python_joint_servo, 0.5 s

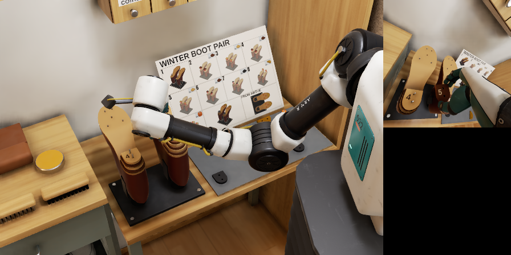R joints 25 10 92 -29 -110 70, 464 -396 1020, 0 1 -100, 6 -100 -1, 45, tips 15 16 125, 24 77 125, 6 77 125, -10 41 60, -21 40 55. Torso joints 459. Base. Camera 368 581 1912, -1 -73 -68, -100 6 -4
arm.servo_j([0.442, 0.178, 1.607, -0.507, -1.917, 1.228])
arm.gripper.move(0.045)
arm.move_thumb(0.015, 0.016, 0.125)
arm.move_index(0.024, 0.077, 0.125)
arm.move_middle(0.006, 0.077, 0.125)
arm.move_ring(-0.010, 0.041, 0.060)
arm.move_little(-0.021, 0.040, 0.055)
torso.move(0.459)
base.move(0.000, 0.000, 0.000)

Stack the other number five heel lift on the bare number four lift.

arm.servo_j([0.650, 0.039, 1.180, -0.643, -1.886, 1.552])
arm.gripper.move(0.031)
arm.move_thumb(0.016, 0.020, 0.124)
arm.move_index(0.024, 0.075, 0.125)
arm.move_middle(0.006, 0.076, 0.125)
